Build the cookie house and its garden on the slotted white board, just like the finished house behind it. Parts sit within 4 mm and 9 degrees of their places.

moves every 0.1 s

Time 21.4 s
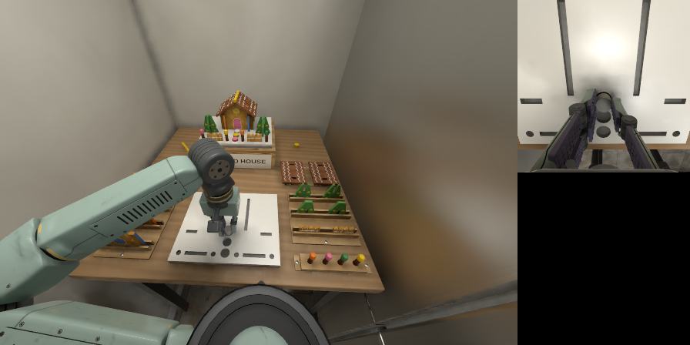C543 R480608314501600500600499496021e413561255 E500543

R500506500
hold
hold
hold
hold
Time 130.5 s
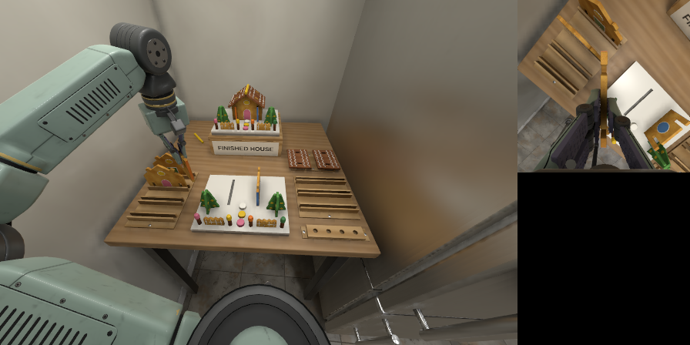C543 R449568348493599508579501562008e420539264 E500543

R550511506500529499500
R549512507500529499500
R545515506500529499500e503506518
R537519505500528499500e502507514
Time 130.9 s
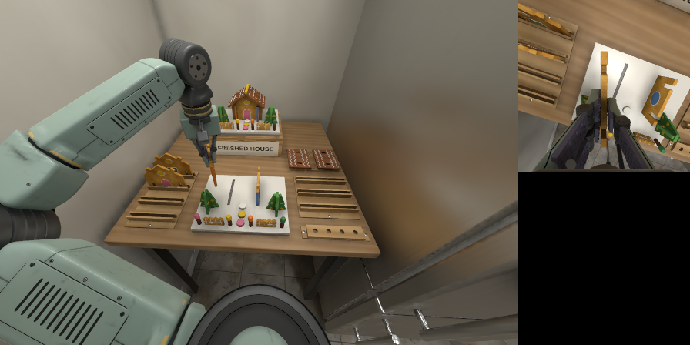C543 R468573350497599511597500524008e421543273 E500543

R530526503501523500500e500512512
R523533503501517500500
R513536502501511500500
R506535501500508499500
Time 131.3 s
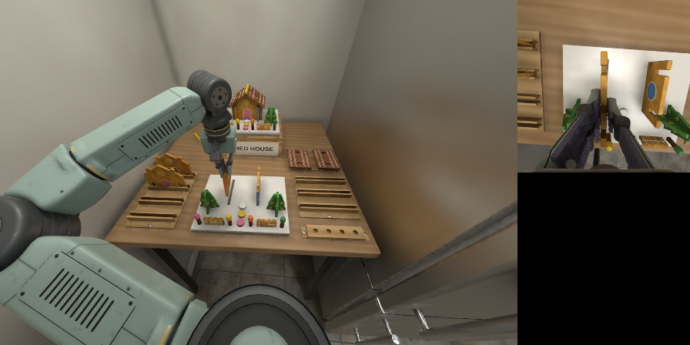C543 R477587351500599512600500501008e421549278 E500543

R502529500500506499500
R501521500500504500500
R500511500
hold
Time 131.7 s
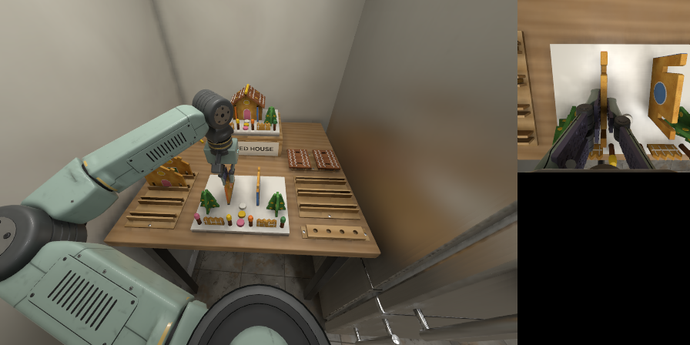C543 R477595352501599512600500496008e419555278 E500543

hold
hold
R500503500
R500506500
R500508500
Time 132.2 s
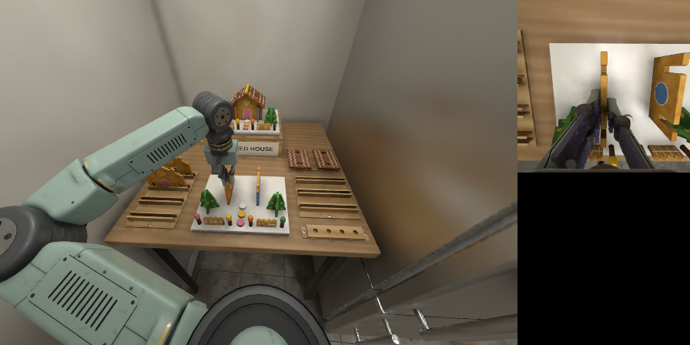C543 R477596351500599512600500496008e419555278 E500543

R499507500501500500500
R500505500
hold
hold
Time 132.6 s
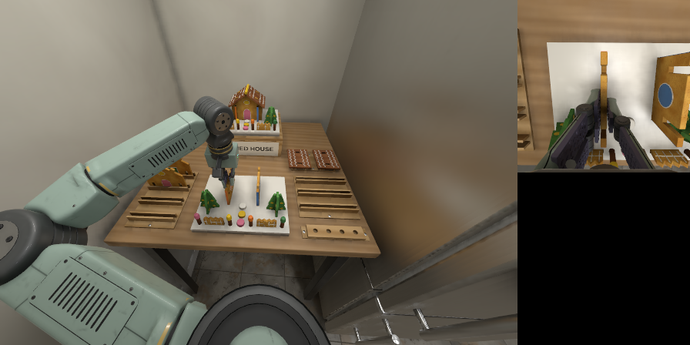C543 R477598352500599513600500496008e419557277 E500543

hold
R500500500500500500513
hold
hold
hold
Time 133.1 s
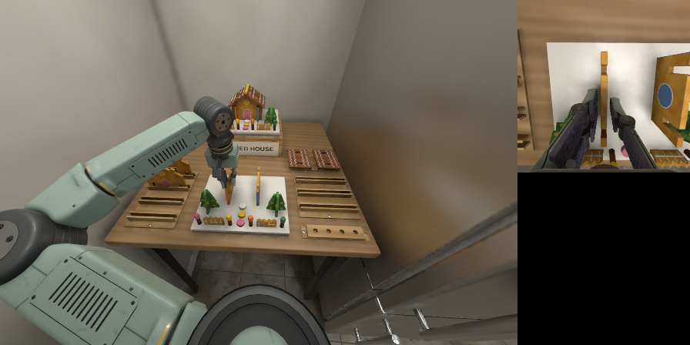C543 R477598352500599513600500496020e419557277 E500543

hold
hold
R500493499
R500480497
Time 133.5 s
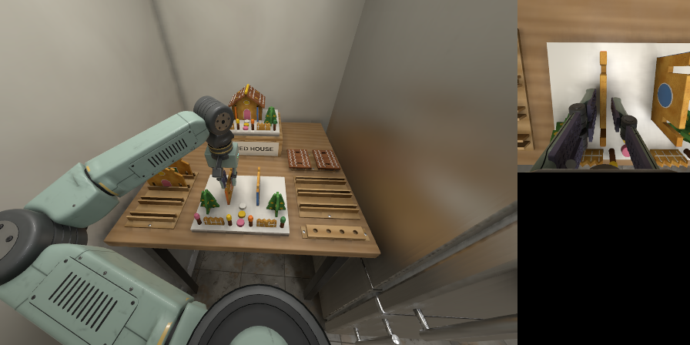C543 R477597351500599513600500496021e419556277 E500543

R493474498500497500500
R482475500499492500500
R474482503498484499503
R470487505498476498500
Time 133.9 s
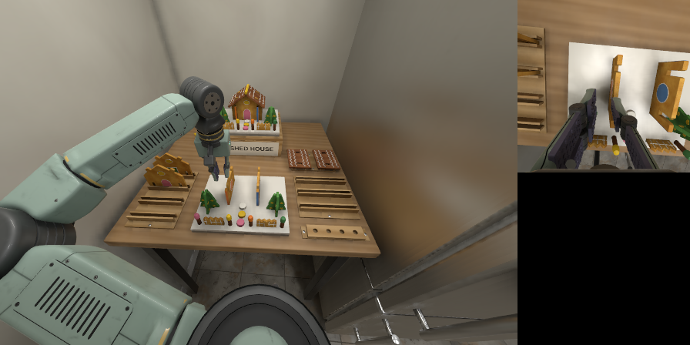C543 R471587351500599511600499508021e419551275 E500543

R468491505498472498500
R464492506498470498500
R461491507498469499500
R460491507498469499500
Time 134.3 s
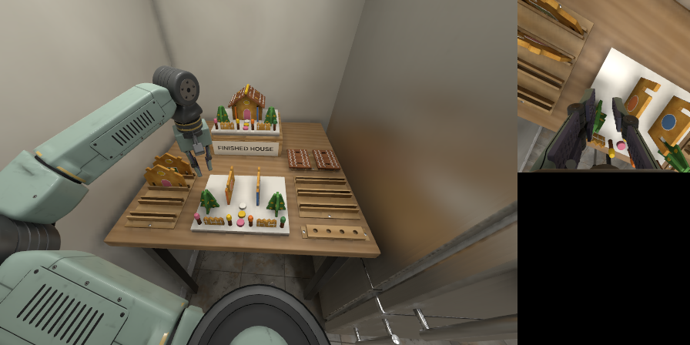C543 R456583354499600508587497549024e419547271 E500543

R461491506499470499500
R460492507499470499500
R461492507498471499500
R460491507498470499500
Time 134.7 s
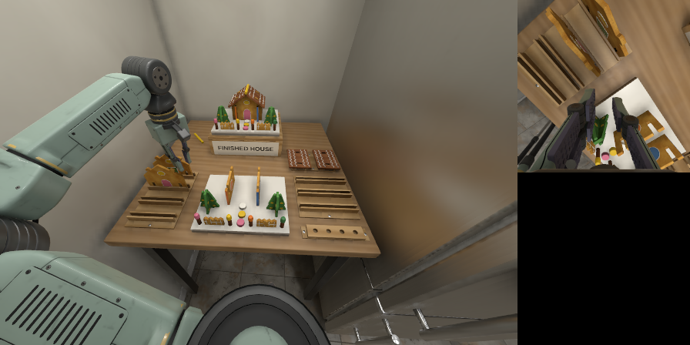C543 R439580357498600504559497581024e420544270 E500543

R461492507498470499500
R465494506499470499500
R470496505499472499500
R475498504499476499500
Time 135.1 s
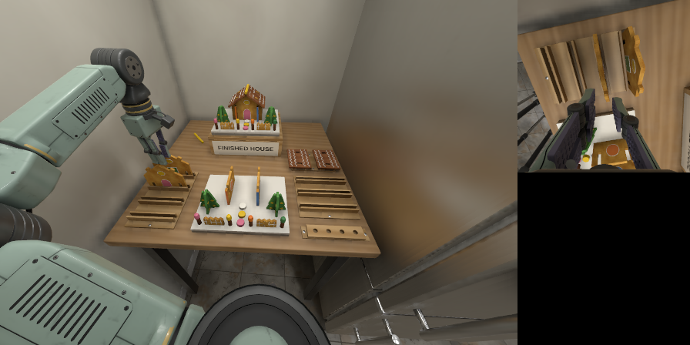C543 R424577359500600501519499598024e421542272 E500543

R480503504499484499500
R484509503499492500500
R490510502
R496505501
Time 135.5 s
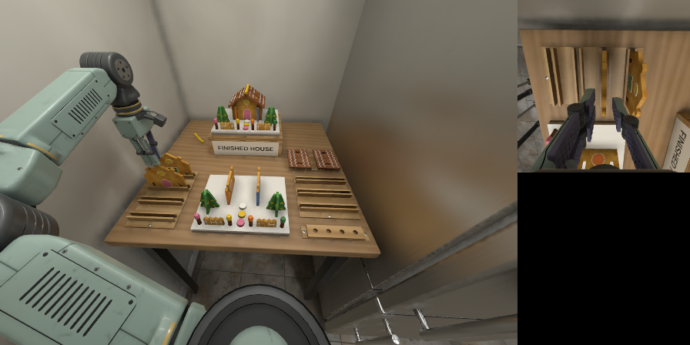C543 R418580360501600500504500600024e422543273 E500543

hold
hold
R500510500
R500520500
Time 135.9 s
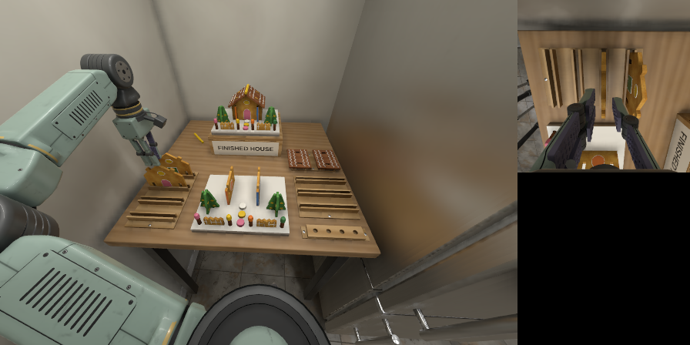C543 R417581360500600500504500600024e421543273 E500543

R499525500
R500523500
R500519500
R500514500501500500484
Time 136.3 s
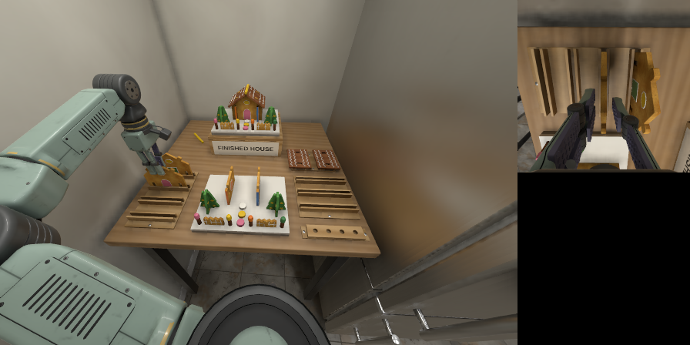C543 R417591360500600500504500600024e419548272 E500543

hold
hold
R501500500
hold
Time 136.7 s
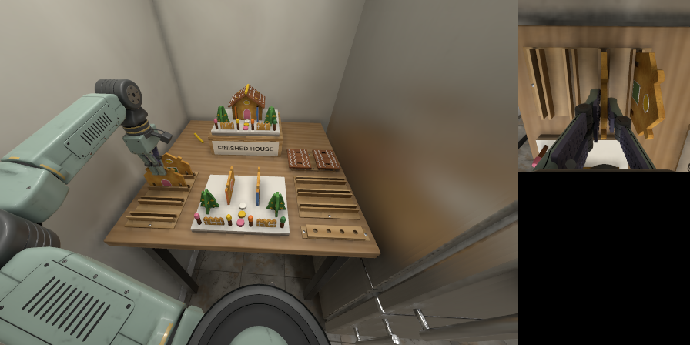C543 R417592360500600501504499600008e419549271 E500543

hold
R500498500
R500488500
R501475500
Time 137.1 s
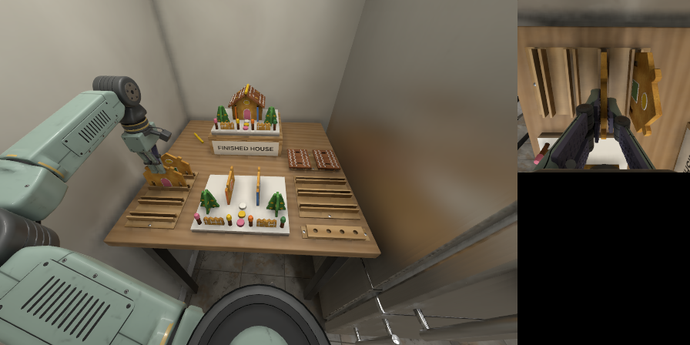C543 R417589360500600501504499600008e419548271 E500543

R508462498
R517456496
R532461492
R546471489e507478495
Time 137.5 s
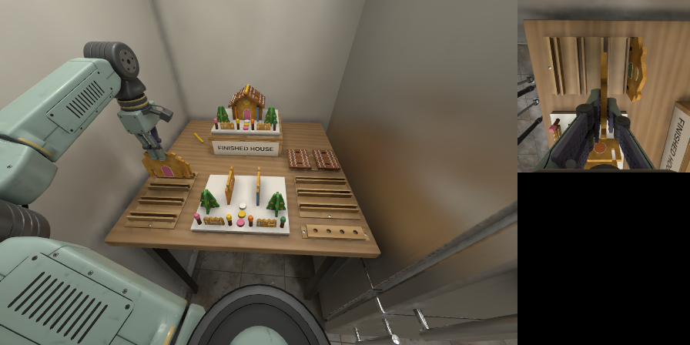C543 R427573358500600501504499600008e422540272 E500543

R553481488
R557486487
R557489486
R558490486e503500508
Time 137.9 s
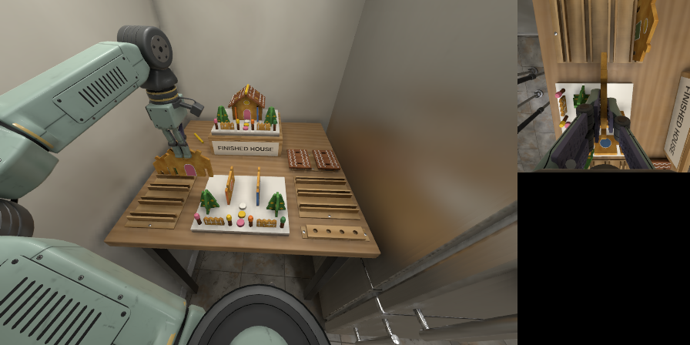C543 R450568352499600501504499600008e424533269 E500543

R558489487e504501512
R559489487
R558489486
R557491486
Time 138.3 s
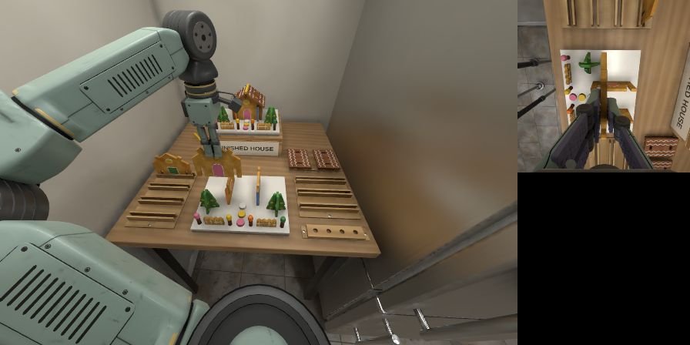C542 R474563347499600501504499600008e427530274 E500543

R549501489
R540510491e505501515
R526517494e498515517
R511518498e495517512
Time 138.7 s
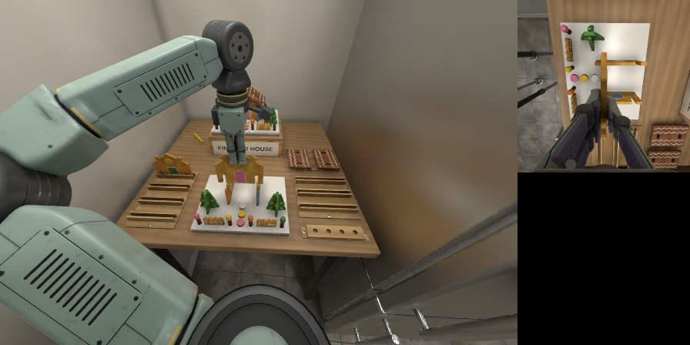C543 R489567343499600501504499600008e429530280 E500543

R503513500
hold
hold
hold
R500507500
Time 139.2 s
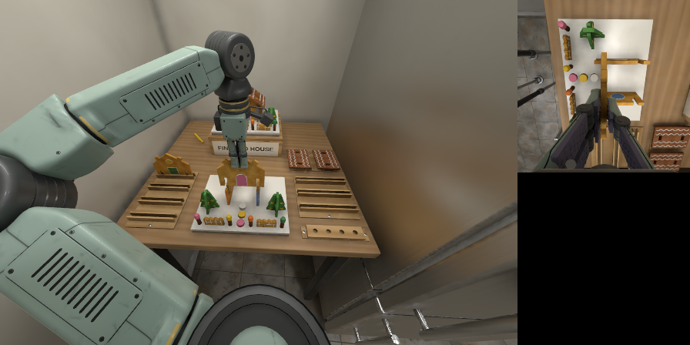C543 R489570343500600501504499600008e429533281 E500543

R500514500
R499519500
R499519500
R500516500
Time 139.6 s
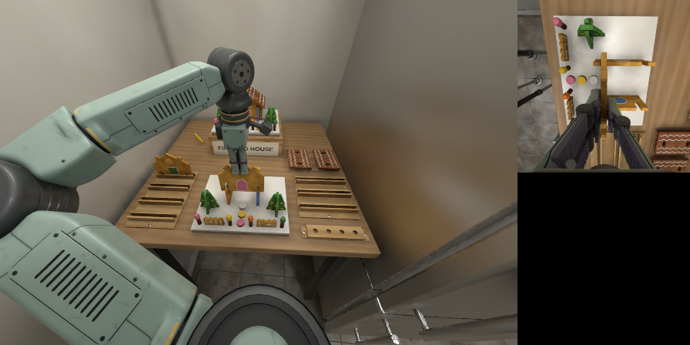C543 R489577344500600500504499600008e427536281 E500543

R500511499
R500509500
R500508500
R500505500
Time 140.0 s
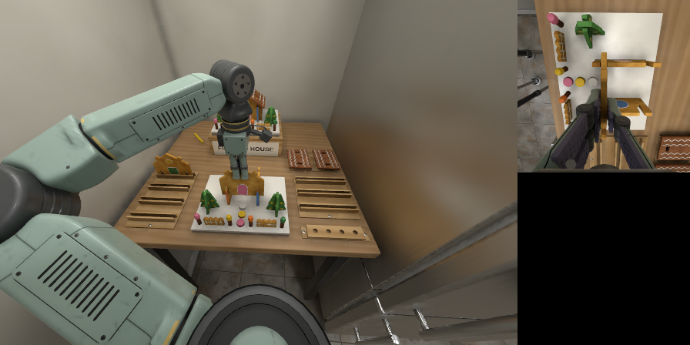C543 R489581343500600500504500600008e426538281 E500543

hold
hold
R500508500
R500516500
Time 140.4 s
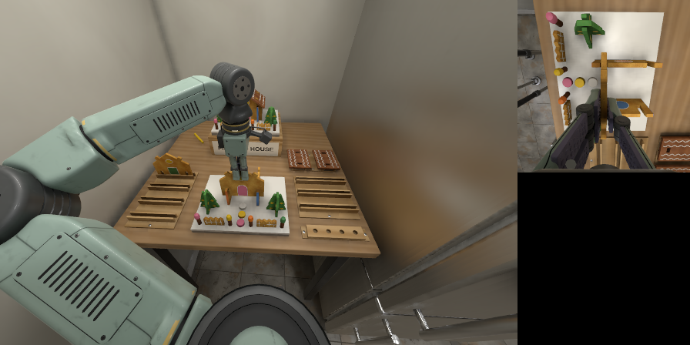C543 R489583343500600501504499600008e426539281 E500543

R500519500
R500516500
R500509500
hold
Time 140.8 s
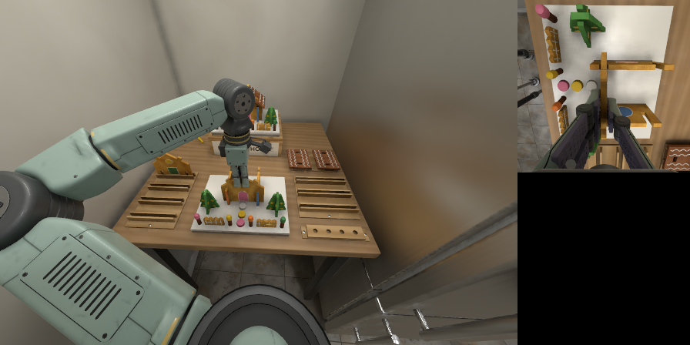C543 R489589343500600500504500600008e425542281 E500543

hold
R500500500500500500513
hold
hold
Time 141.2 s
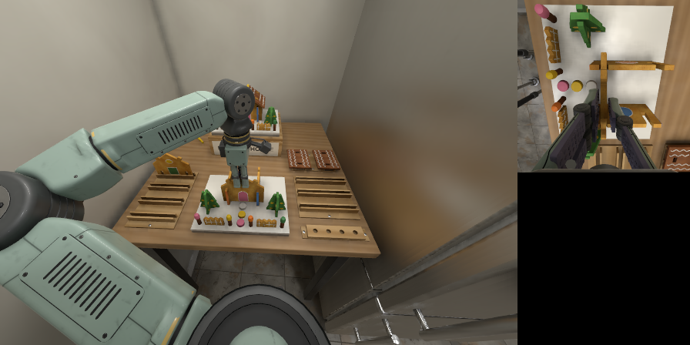C543 R489589343500600500504500600017e425542281 E500543

hold
R500498500
R500487500
R499475501
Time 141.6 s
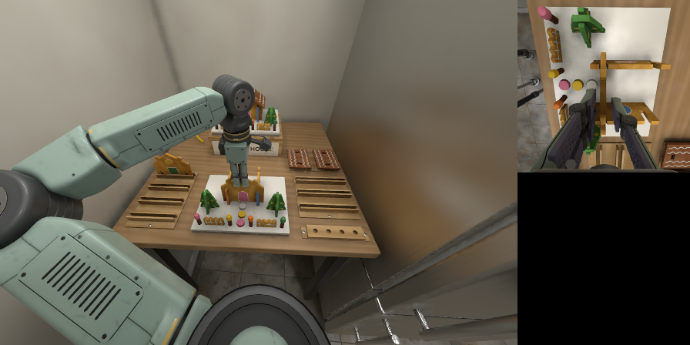C543 R489587343500600501504499600021e425541281 E500543

R492469503
R482472508500500500503
R467482515
R454492521
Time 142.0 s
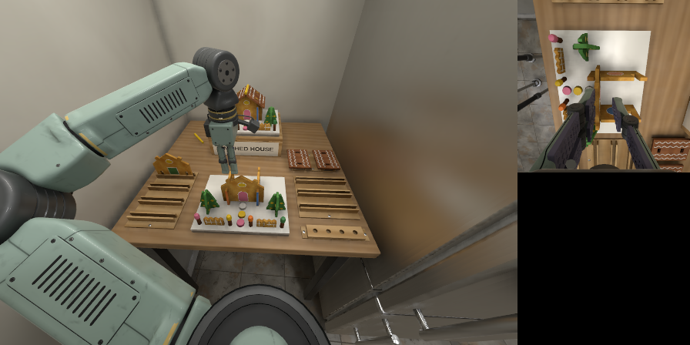C543 R479576348500600501504499600024e425538279 E500543

R447498525
R447500526
R446501526
R445501526
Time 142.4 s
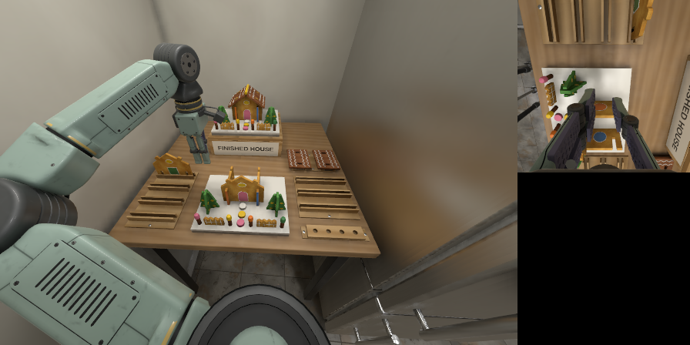C543 R456575359501600500504500600024e424542279 E500543

R445500525
R447500525
R446500526
R448501525
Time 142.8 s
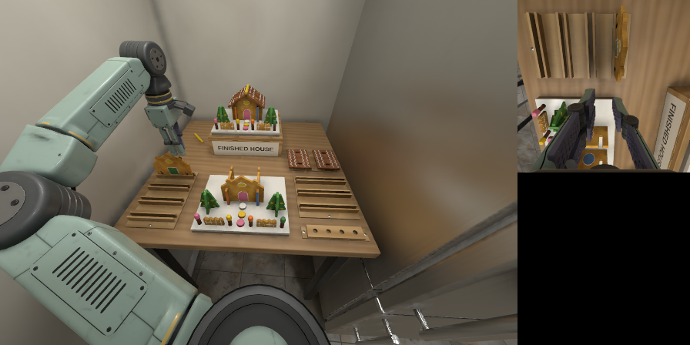C543 R434575369501600500504500600024e425544283 E500543

R451504524
R459507520
R471511514
R484513509
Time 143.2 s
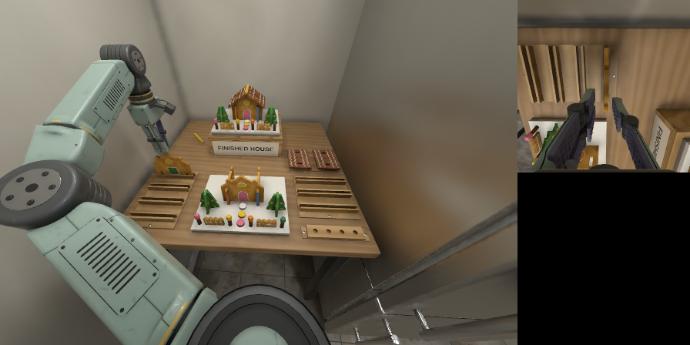C543 R420578375501600500504500600024e428546290 E500543

R493510505
hold
R500500500500500501500
hold
